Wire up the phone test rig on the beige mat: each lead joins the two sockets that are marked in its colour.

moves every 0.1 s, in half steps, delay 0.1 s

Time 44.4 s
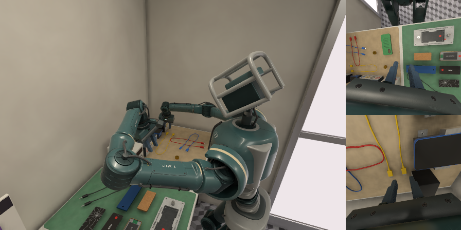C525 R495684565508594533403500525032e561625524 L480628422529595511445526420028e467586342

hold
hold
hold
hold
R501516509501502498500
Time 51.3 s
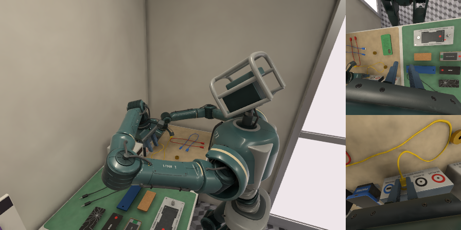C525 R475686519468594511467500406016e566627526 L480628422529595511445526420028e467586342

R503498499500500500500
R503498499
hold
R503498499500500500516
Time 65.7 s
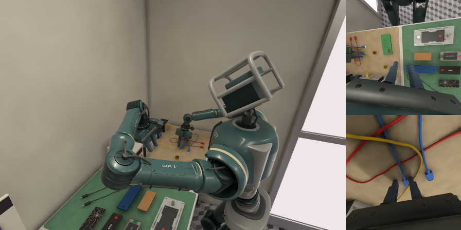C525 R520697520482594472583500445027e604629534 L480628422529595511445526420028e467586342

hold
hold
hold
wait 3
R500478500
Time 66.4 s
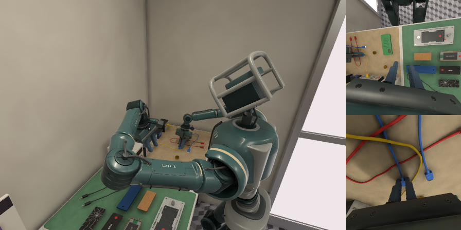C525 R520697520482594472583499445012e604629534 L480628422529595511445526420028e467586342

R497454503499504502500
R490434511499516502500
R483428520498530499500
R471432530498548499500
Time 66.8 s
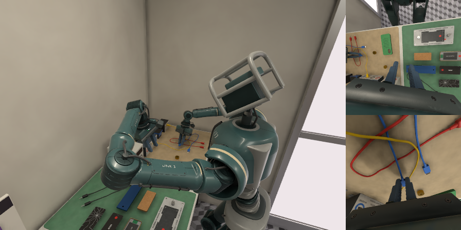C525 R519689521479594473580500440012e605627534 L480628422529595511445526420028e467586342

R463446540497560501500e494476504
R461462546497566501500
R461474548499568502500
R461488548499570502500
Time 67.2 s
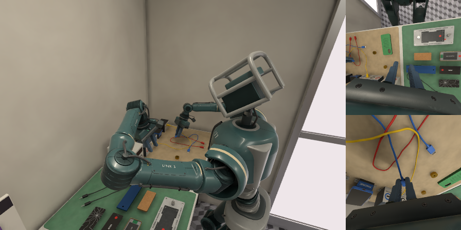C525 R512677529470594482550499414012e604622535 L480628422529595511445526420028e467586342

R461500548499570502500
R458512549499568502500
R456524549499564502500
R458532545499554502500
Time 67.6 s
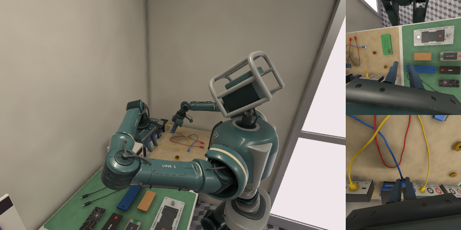C525 R502677540463593501496500400012e596624535 L480628422529595511445526420028e467586342

R459536539499540502500
R465534530500528500500
R472530522502518501500
R485518512502510501500
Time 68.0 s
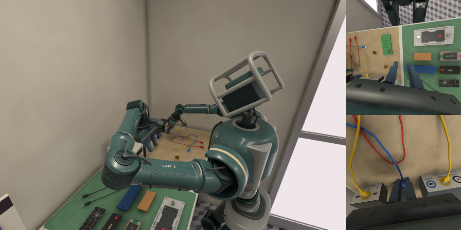C525 R495684547464593510471499404012e589626533 L480628422529595511445526420028e467586342

hold
R500500500
hold
hold
R491500509
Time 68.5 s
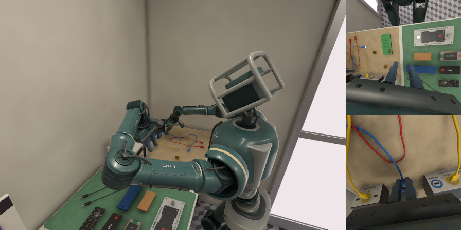C525 R493686549464593512467500406012e587628533 L480628422529595511445526420028e467586342

R484500518
R482500517
R486500510
R487500506
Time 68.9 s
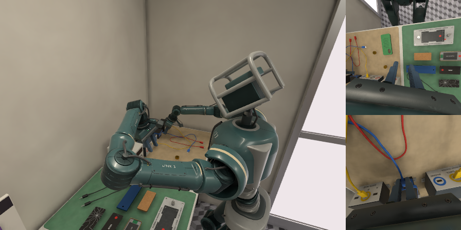C525 R490686552465593512467500406012e583628532 L480628422529595511445526420028e467586342

R488500504e486494497
R491500503
R493500502501500503500
R493500502
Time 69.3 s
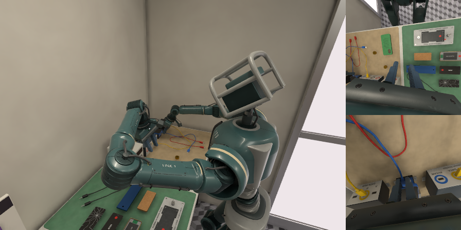C525 R489686552465593512467500406012e581627532 L480628422529595511445526420028e467586342

hold
hold
R491500503
R488500504
hold
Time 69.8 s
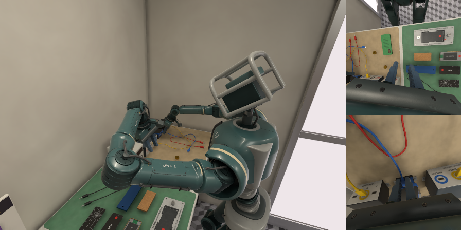C525 R489686553465593512467500406012e581627532 L480628422529595511445526420028e467586342

hold
hold
R486500504
R481500506503500505500
R477500507
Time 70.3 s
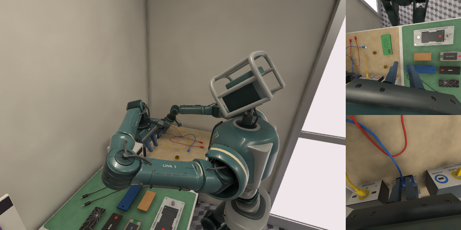C525 R488686553465593512467500406012e580627531 L480628422529595511445526420028e467586342

R474500508502500507500
hold
hold
hold
R491500501503500505500
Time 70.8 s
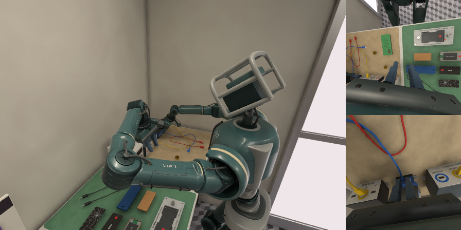C525 R488686553465593512467500406012e580627531 L480628422528595511445526420028e467586342

R501500498501500503500
R503500497
hold
hold
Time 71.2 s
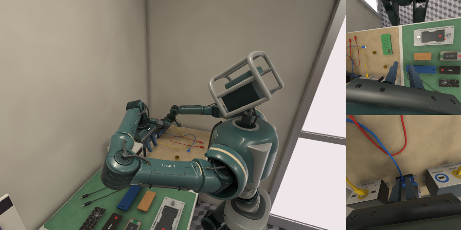C525 R488687553464592513467500406012e581627532 L480628422529595511445526420028e467586342

R501498496498498499516
hold
hold
R502500501
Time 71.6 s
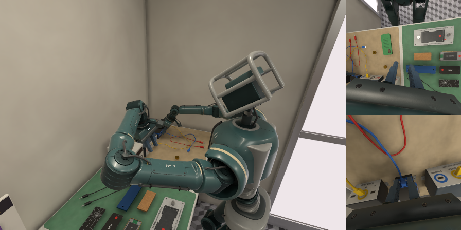C525 R488686552464592512467499406028e581627531 L480628422529595511445526420028e467586342

hold
hold
hold
R511480497
R524462491500496500500
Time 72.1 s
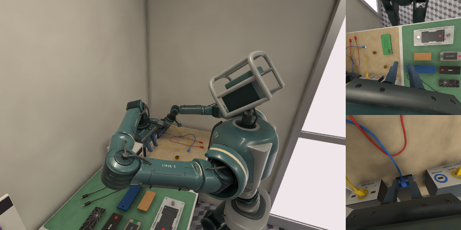C525 R489685552464593512467499406028e582627532 L480628422529595511445526420028e467586342

R540454475502478501500
R554462459501458498504
R563472449501442498500
R565482444501434498500e567482508
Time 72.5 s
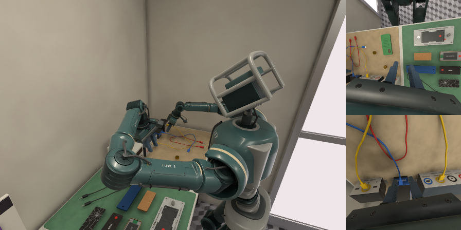C525 R499677545463593503493500400032e595624535 L480628422529595511445526420028e467586342

R566490440501432498500
R568494441501430496500
R570500443501430496500
R570504443501430498500
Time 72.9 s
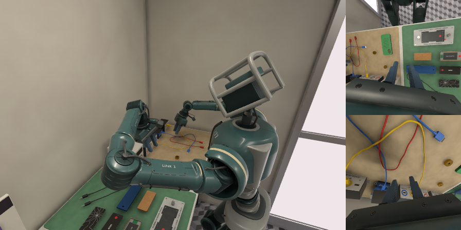C525 R512675534466593488536501407032e604622535 L480628422529595511445526420028e467586342

R570510443501430498500
R570516443501432498500
R566524446501436498500
R560534453501442498500
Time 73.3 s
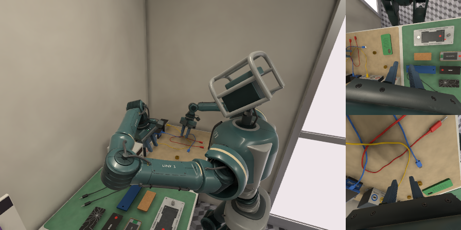C525 R528678521479594473580501440032e615621534 L480628422529595511445526420028e467586342

R548536463501454498500
R534534473500468500500
R519520487500482500500
hold
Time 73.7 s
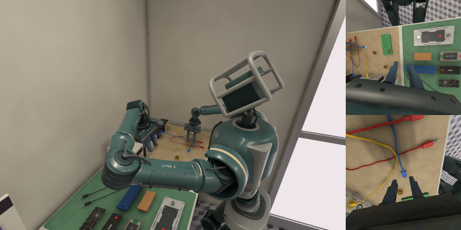C525 R536685515486594468592501462032e618622533 L480628422529595511445526420028e467586342

R500500500
hold
hold
R494516492
R489534484
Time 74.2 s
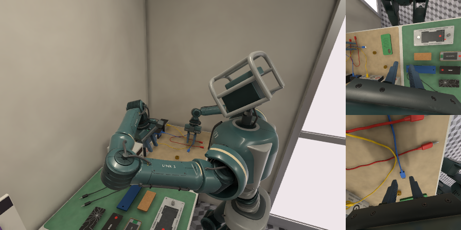C525 R536685515487594468593500462032e617623533 L480628422529595511445526420028e467586342

R489542482
R490542486500502500500e485512501
R495538490e489508501
R497530497e489506501
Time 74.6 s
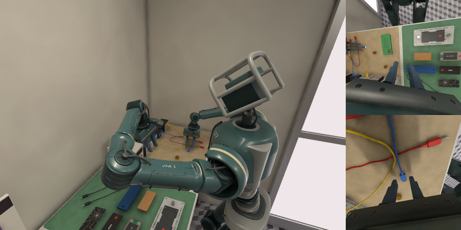C525 R534693512487594468592500462032e615625533 L480628422529595511445526420028e467586342

R498524499
R500516500
R500508500
hold
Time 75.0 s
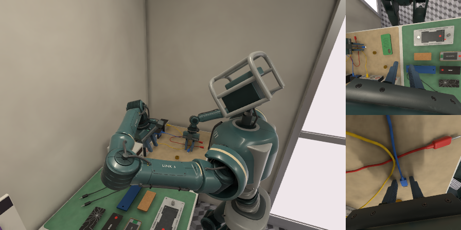C525 R534697511487594468592500462032e614626533 L480628422529595511445526420028e467586342

hold
R500504500
R500502500500500500468
hold
R500502500
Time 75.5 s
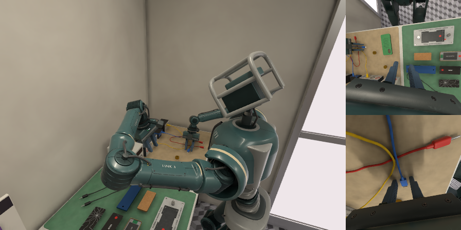C525 R534697511487594468592499462022e613626533 L480628422529595511445526420028e467586342

hold
hold
hold
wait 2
R500480500
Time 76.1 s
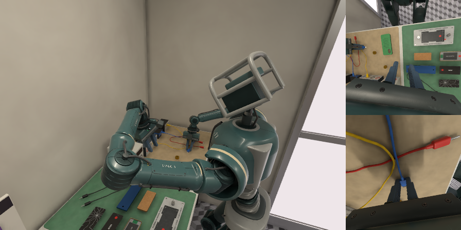C525 R534697511487594468592500462016e613626533 L480628422529595511445526420028e467586342

R497456501500504500500
R486436504500514500500
R471430505500528500500
R453436509497546501500
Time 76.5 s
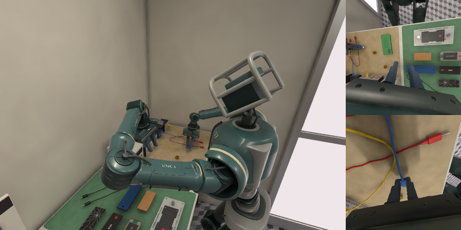C525 R532688512485594470589500455016e614623534 L480628422529595511445526420028e467586342

R441450514497560501500
R435462516497566501500
R435472518499568502500
R433482518499568502500
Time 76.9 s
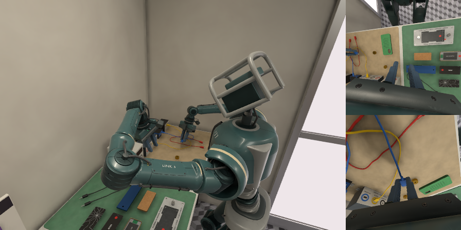C525 R519678515472594478562500422016e608623535 L480628422529595511445526420028e467586342

R435492518497568501500e451500502
R437500519497568501500
R437506519499568502500
R434518520500566500500
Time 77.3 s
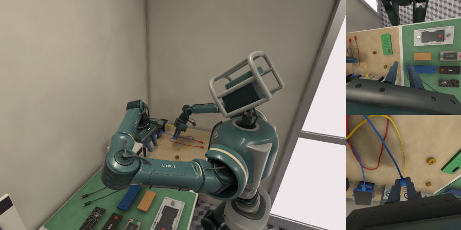C525 R506676519464593493518500402016e598624535 L480628422529595511445526420028e467586342

R434526522500562500500
R441532518499550502500
R449534514499538502500
R460534514500526500500
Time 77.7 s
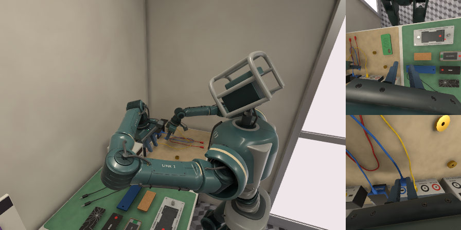C525 R492682523464593508477500403016e585628532 L480628422529595511445526420028e467586342

R467528510500518500500
R481516506
hold
hold
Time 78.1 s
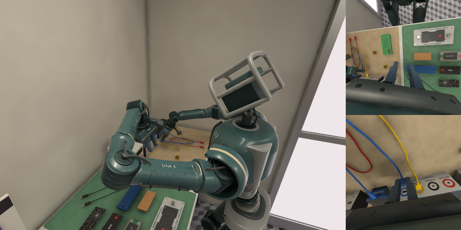C525 R486687525465593512467500406016e580630530 L480628422529595511445526420028e467586342

hold
hold
R491500508
R482500517
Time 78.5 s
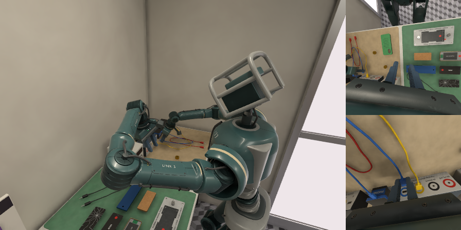C525 R486687525465593512467500406016e579630530 L480628422529595511445526420028e467586342

R477500518
R478500514
R482498509502500501500
R487498506
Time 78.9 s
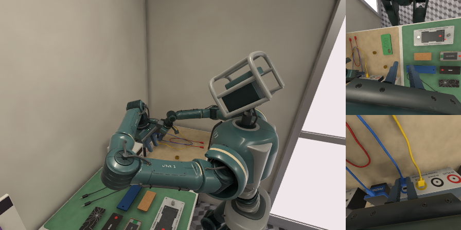C525 R482687528465593512467500406016e576630529 L480628422529595511445526420028e467586342

R488500504e490490499
R488500504e488490498
Re494498498
hold
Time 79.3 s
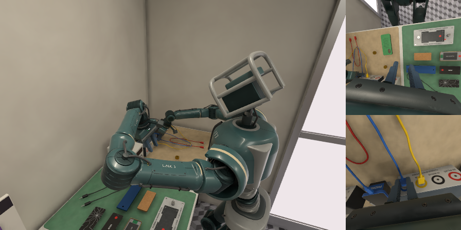C525 R480686529466593513467501406016e574629529 L480628422529595511445526420028e467586342

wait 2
R493500502
R491500503
R491500503
hold
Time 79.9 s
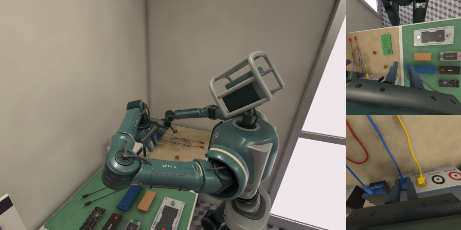C525 R480686529466593513467501406016e573629529 L480628422529595511445526420028e467586342

hold
R488500504501500504500
R483500507
R480500508501500504500
R481500506503500505500
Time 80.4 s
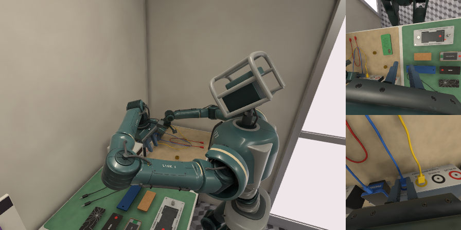C525 R479686529465593512467500406016e572629528 L480628422529595511445526420028e467586342

R481500506
hold
hold
R492500504501500504500
R502500501499500502500
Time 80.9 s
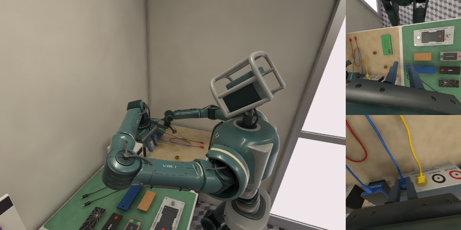C525 R479687529465593513467501406016e572629528 L480628422529595511445526420028e467586342

R503500499
R503500499
hold
hold
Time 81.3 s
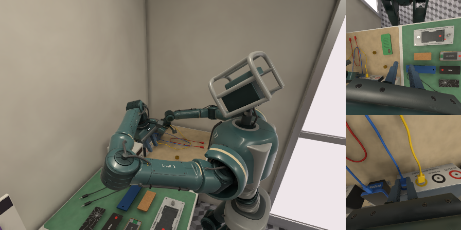C525 R479687529464593513467500406016e573630529 L480628422529595511445526420028e467586342

R503500499500500500516
hold
hold
hold
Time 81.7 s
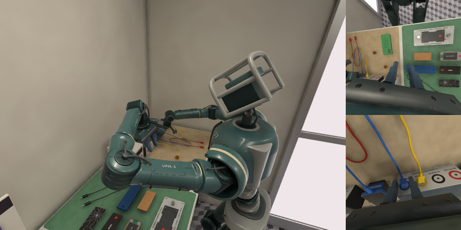C525 R479686529464593513467500406032e574630529 L480628422529595511445526420028e467586342

hold
hold
R512480496500498500500
R524460491500492500500
R537456489500472500500
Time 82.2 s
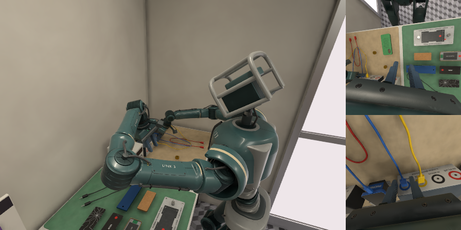C525 R481684529464593512468500405032e576628530 L480628422529595511445526420028e467586342

R548468489501448498495
R552480490501436498500
R549488491501430498500
R549492491500428500500
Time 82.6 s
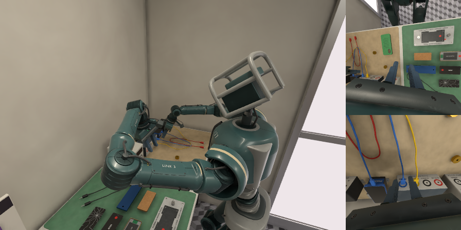C525 R491678526463593499505501400027e587626533 L480628422529595511445526420028e467586342

R549492491500428500500e535488508
R551494492501430498500
R551494492501430498500
R553496492500428500500
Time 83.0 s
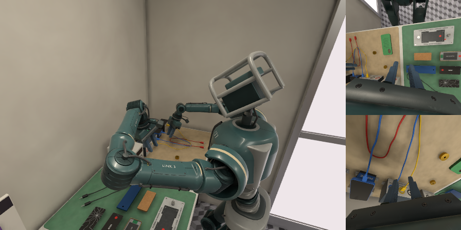C525 R501676525469593481554500416027e594624534 L480628422529595511445526420028e467586342

R553496492502428501500
R552496494503430499500
R553498492503430499500
R554500495502428501500
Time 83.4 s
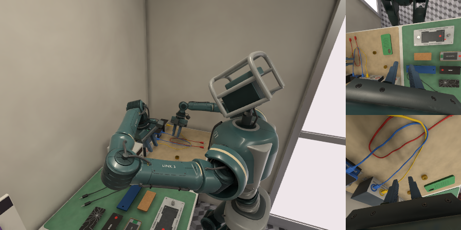C525 R513675523483593469588500453027e597624535 L480628422529595511445526420028e467586342

R556502496502428501500e510494501
R556502498503428499500e506490502
R556502498503428499500
R554502497500430500500
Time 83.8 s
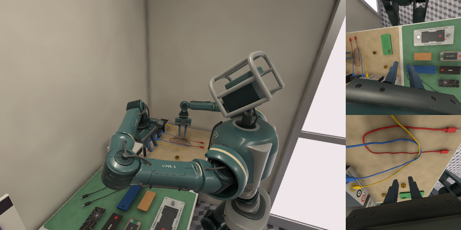C525 R523675522499594465600500497027e599623535 L480628422529595511445526420028e467586342

R555506499500430500500
R554506501502428501500
R554506501502428501500
R555508499502430501500
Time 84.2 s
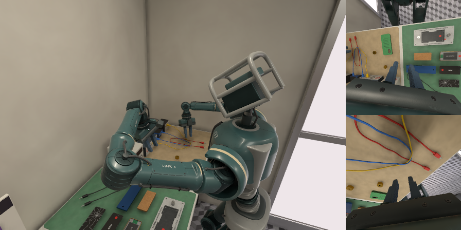C525 R536676522518594471585500553027e602623535 L480628422529595511445526420028e467586342

R557512500502430501500e525492500
R558520503500430500500e530492499
R558528503500434500500
R552534501500448500500
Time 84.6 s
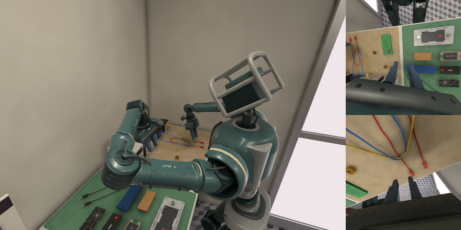C525 R548679523530594484548500588027e608622535 L480628422529595511445526420028e467586342

R542532501500462500500
R523520501500480500500
hold
hold
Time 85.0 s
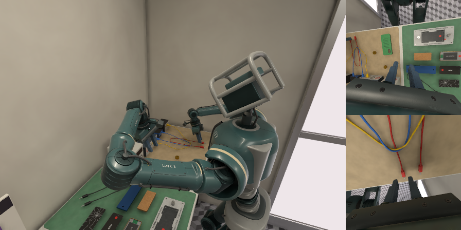C525 R555685523532594491526500596027e612622534 L480628422529595511445526420028e467586342

R500500500
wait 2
R507516498
R514534496503502499500
R516542495503504499500
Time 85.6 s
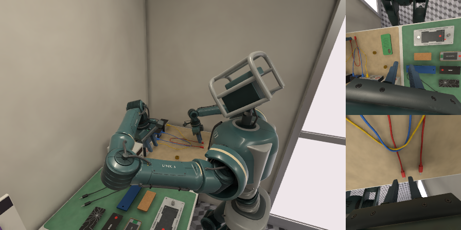C525 R556686523532594491526500596027e612623534 L480628422529595511445526420028e467586342

R512542496500504500500
R507538498
R503532499
R500522500
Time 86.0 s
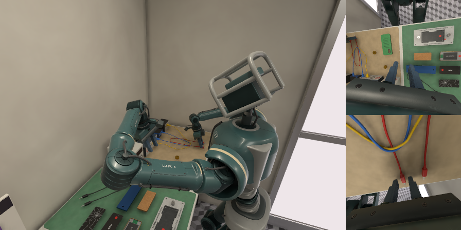C525 R559695522533594491528500596027e613625534 L480628422529595511445526420028e467586342

R500514500
R500508500
hold
hold
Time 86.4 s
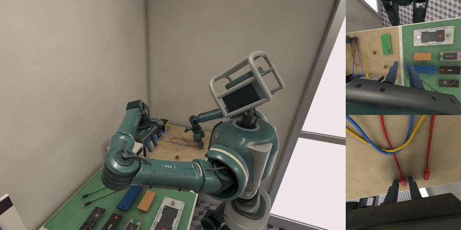C525 R559697522533594491528500596027e613626533 L480628422529595511445526420028e467586342

R500504500
R500502500500500500473
hold
hold
hold
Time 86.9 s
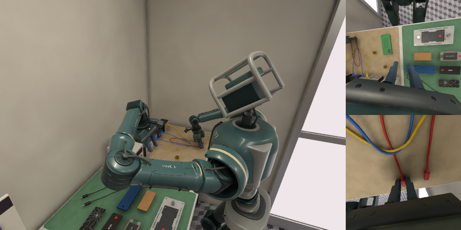C525 R559697522533594491528499596011e613626533 L480628422529595511445526420028e467586342

hold
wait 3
R500478500
R497454497500504500500
R484436486500518500500
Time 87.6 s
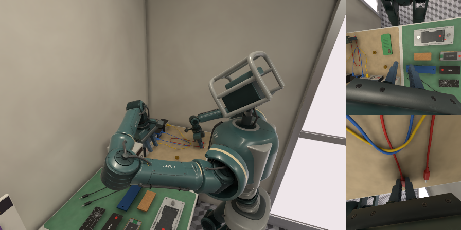C525 R559694522533594491529500596011e614624534 L480628422529595511445526420028e467586342

R467436472500536500500
R449450458500552500500
R437470449498564499500e460496506
R432480446498568499500e454500504
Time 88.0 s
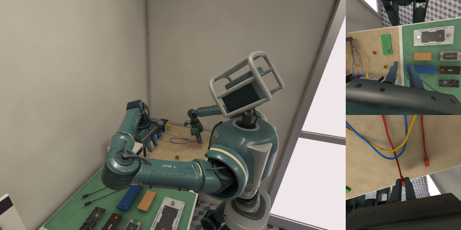C525 R551683515529594482555499583011e608623535 L480628422529595511445526420028e467586342

R430482445500570500500
R430484445500572500500
R430484445497572501500
R429484447497570501500
